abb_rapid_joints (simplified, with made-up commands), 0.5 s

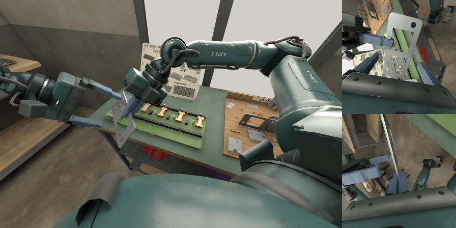R joints 99 48 -88 121 -65 52 67, 373 -20 236, -1 71 -71, 0 -71 -71, 3. L joints 105 48 -95 114 -57 51 -122, 407 36 241, 0 -70 -71, 0 71 -70, 106. Torso joints 370. Base. Head -25 46. Camera 103 -34 479, 63 -30 -72, -43 -91 0
T_ROB_R: MoveAbsJ [98.7,48.4,-88.4,120.9,-64.7,51.6,67.4], v10, fine, tool0;
T_ROB_R: g_MoveTo 3.3;
T_ROB_L: MoveAbsJ [104.7,48.1,-95.5,114.0,-56.8,51.3,-122.1], v10, fine, tool0;
T_ROB_L: g_MoveTo 106.3;
Set_torso [370.2];
Set_base [0.0,0.0,0.0];
Set_head [-25.2,45.8];

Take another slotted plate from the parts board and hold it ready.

T_ROB_R: MoveAbsJ [98.6,48.5,-88.4,120.9,-64.7,51.3,67.3], v10, fine, tool0;
T_ROB_R: g_MoveTo 0.3;
T_ROB_L: MoveAbsJ [104.0,47.3,-95.6,113.2,-57.2,50.5,-121.9], v20, fine, tool0;
Set_base [0.0,-0.1,0.0];
